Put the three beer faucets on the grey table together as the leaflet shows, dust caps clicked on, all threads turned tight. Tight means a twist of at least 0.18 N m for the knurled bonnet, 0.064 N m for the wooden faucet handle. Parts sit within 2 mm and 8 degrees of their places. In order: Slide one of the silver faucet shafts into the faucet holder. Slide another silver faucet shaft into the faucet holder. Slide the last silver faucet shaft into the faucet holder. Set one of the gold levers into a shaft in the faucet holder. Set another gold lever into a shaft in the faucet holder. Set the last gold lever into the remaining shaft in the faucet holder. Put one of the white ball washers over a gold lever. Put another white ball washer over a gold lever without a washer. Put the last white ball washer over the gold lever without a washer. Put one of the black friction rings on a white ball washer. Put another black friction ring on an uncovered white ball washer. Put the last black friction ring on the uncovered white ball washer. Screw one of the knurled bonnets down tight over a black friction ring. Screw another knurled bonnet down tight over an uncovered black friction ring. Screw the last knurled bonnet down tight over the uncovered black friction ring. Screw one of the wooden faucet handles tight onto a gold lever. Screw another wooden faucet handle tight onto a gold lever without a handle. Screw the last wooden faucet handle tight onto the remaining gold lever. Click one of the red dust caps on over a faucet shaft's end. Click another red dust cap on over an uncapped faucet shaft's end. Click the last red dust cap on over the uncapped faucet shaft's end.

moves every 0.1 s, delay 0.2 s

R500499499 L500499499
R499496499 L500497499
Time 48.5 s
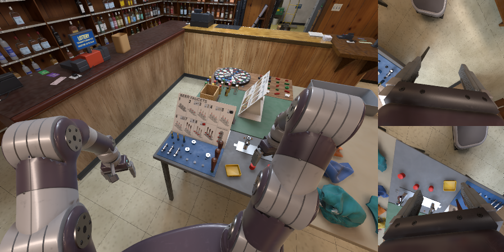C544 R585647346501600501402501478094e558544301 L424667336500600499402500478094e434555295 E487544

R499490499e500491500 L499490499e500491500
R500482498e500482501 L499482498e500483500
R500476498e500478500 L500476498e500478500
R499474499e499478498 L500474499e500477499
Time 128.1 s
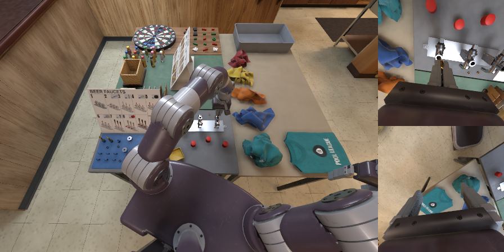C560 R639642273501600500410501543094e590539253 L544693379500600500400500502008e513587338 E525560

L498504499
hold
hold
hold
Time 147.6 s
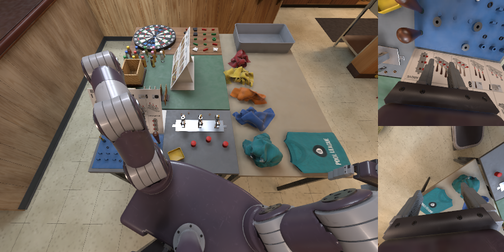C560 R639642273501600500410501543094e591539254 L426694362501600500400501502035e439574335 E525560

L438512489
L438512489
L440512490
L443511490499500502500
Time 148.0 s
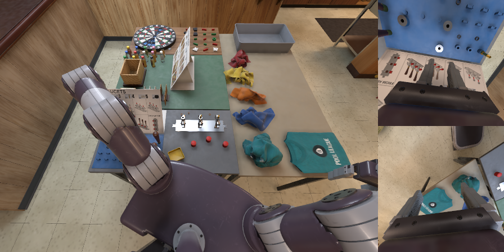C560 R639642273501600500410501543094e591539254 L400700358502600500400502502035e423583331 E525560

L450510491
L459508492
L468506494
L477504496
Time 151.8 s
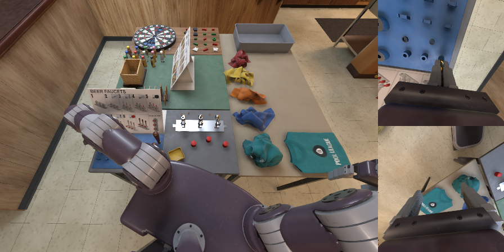C560 R639642273501600500410501543094e591539254 L364720353500600500400500502008e407615324 E525560

hold
L502488499
L505476500
L517473502
L533474504
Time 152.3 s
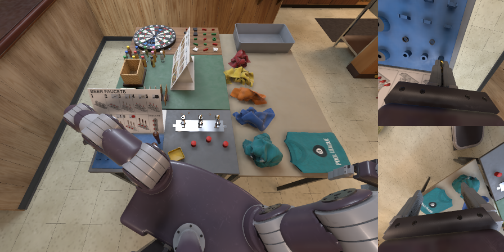C560 R639642273501600500410501543094e591539254 L365718353500600500400500502008e407613324 E525560

L547475507
L555475508
L559475509
L559475508
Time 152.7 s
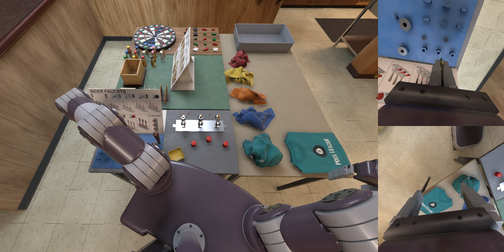C560 R639642273501600500410501543094e591539254 L377707355500600501400500502008e412596327 E525560

L560475508500500499500
L559476508
L560476508
L560476509
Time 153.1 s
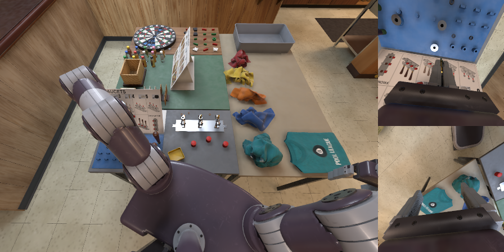C560 R639642273501600500410501543094e591539254 L402696358499600500400499502008e426579331 E525560

L561478509
L560481509
L561486508
L562491510
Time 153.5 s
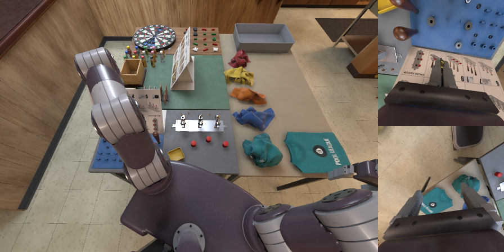C560 R639642273501600500410501543094e591539254 L428686362499600500400499502008e443567333 E525560

L562498515
L558504520
L551509524
L542511525
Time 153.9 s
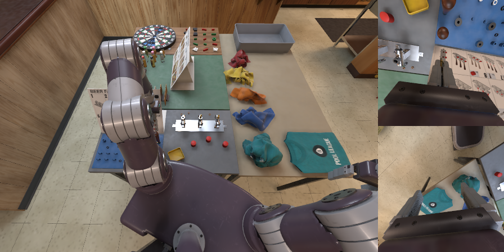C560 R639642273501600500410501543094e590539254 L454683367498600500400498502008e460564336 E525560

L534511523
L525509517
L517505511
L510502506
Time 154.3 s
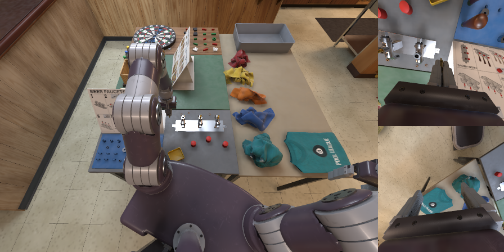C560 R639642273501600500410501543094e590539253 L473687377498600499400498502008e472570341 E525560

L504501503
hold
hold
hold
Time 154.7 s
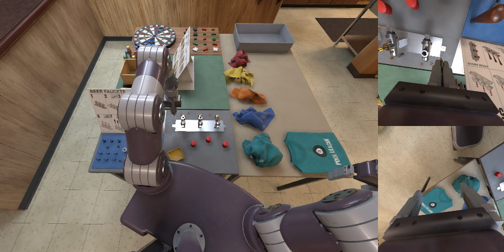C560 R639642273501600500410501543094e590538253 L478689381499600500400499502008e475573344 E525560

hold
hold
L499499499
L498499499
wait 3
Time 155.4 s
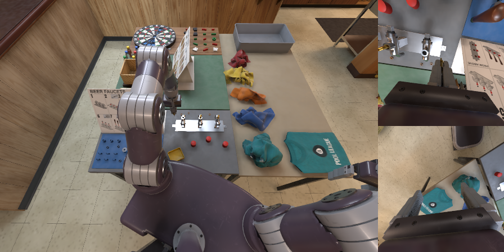C560 R639642273501600500410501543094e590539253 L478689381499600500400499502008e475573344 E525560

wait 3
L509501498
L520502498
L526503498
L527505497500499499500
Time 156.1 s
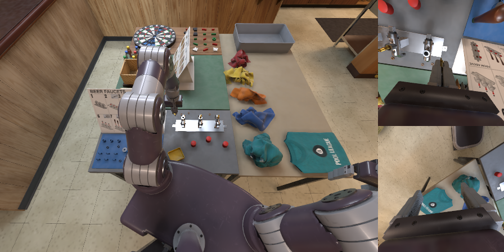C560 R639642273501600500410501543094e591539253 L481690381499600500400499502008e476573344 E525560

L520509497
L510512498
L503512499
L500509500
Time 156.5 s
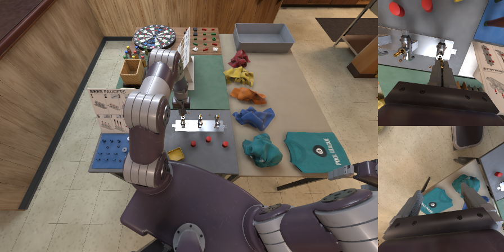C560 R639642273501600500410501543094e590539253 L490693380499600500400499501008e482576344 E525560

L499505499
hold
hold
hold
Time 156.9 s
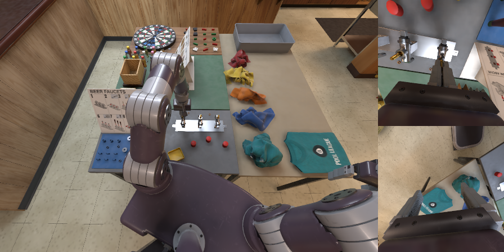C560 R639642273501600500410501543094e590538253 L491697380500600500400500501008e484579345 E525560

hold
L499501500
L499503500
L499504499
L499504499
L500503499
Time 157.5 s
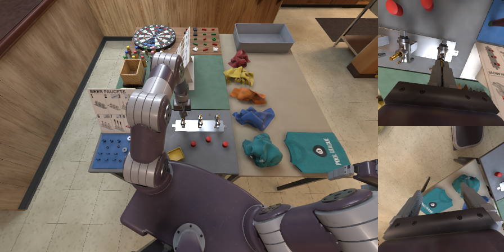C560 R639642273501600500410501543094e590539253 L491698380500600500400500501008e483580346 E525560

L500503499
L500504499
L499504499
L499504499
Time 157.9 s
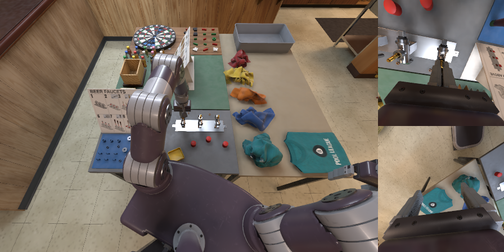C560 R639642273501600500410501543094e590539253 L491699380500600500400500501008e484582346 E525560

L500503499
L500502499
L500501499
L500502499
